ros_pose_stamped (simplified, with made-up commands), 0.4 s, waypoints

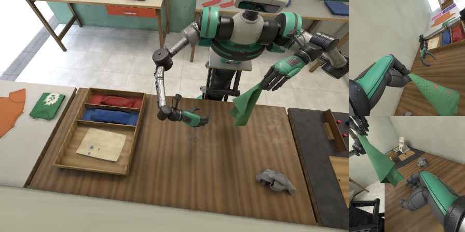R 462 -184 248, -69 54 -49, 62 79 0, 44, tips 15 18 124, 21 76 125, 4 77 125, -12 77 121, -28 79 109. L 419 38 458, 19 -26 -95, -54 78 -32, 0, tips 15 -40 125, 21 -48 125, 5 -48 125, -12 -47 122, -27 -49 110. Base. Camera 889 -288 962, -47 -5 -88, -12 99 1
right_pose: {position: {x: 0.4625, y: -0.1836, z: 0.2480}, orientation: {x: -0.282, y: -0.815, z: -0.163, w: 0.479}}
right_gripper: {position: 0.0440}
right_thumb: {thumb_x: 0.0153, thumb_y: 0.0175, thumb_z: 0.1239}
right_index: {index_x: 0.0211, index_y: 0.0764, index_z: 0.1252}
right_middle: {middle_x: 0.0041, middle_y: 0.0767, middle_z: 0.1251}
right_ring: {ring_x: -0.0124, ring_y: 0.0769, ring_z: 0.1214}
right_little: {little_x: -0.0279, little_y: 0.0786, little_z: 0.1091}
left_pose: {position: {x: 0.4193, y: 0.0379, z: 0.4577}, orientation: {x: -0.296, y: 0.941, z: -0.155, w: 0.054}}
left_gripper: {position: 0.0000}
left_thumb: {thumb_x: 0.0149, thumb_y: -0.0400, thumb_z: 0.1248}
left_index: {index_x: 0.0212, index_y: -0.0484, index_z: 0.1250}
left_middle: {middle_x: 0.0055, middle_y: -0.0475, middle_z: 0.1251}
left_ring: {ring_x: -0.0122, ring_y: -0.0468, ring_z: 0.1220}
left_little: {little_x: -0.0271, little_y: -0.0485, little_z: 0.1095}
base: {forward: 0.0000, left: 0.0000, turn_left: 0.000}

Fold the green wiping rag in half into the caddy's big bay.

right_pose: {position: {x: 0.4690, y: -0.1657, z: 0.2562}, orientation: {x: -0.270, y: -0.817, z: -0.157, w: 0.484}}
right_gripper: {position: 0.0441}
right_thumb: {thumb_x: 0.0153, thumb_y: 0.0171, thumb_z: 0.1238}
right_index: {index_x: 0.0208, index_y: 0.0770, index_z: 0.1257}
right_middle: {middle_x: 0.0042, middle_y: 0.0761, middle_z: 0.1252}
right_ring: {ring_x: -0.0120, ring_y: 0.0771, ring_z: 0.1213}
left_pose: {position: {x: 0.4202, y: 0.0375, z: 0.4582}, orientation: {x: -0.184, y: 0.971, z: -0.149, w: 0.033}}
left_thumb: {thumb_x: 0.0192, thumb_y: -0.0734, thumb_z: 0.1074}
left_index: {index_x: 0.0189, index_y: -0.0305, index_z: 0.1162}
left_middle: {middle_x: 0.0049, middle_y: -0.0380, middle_z: 0.1201}
left_ring: {ring_x: -0.0122, ring_y: -0.0467, ring_z: 0.1220}
base: {forward: 0.0000, left: -0.0001, turn_left: 0.000}
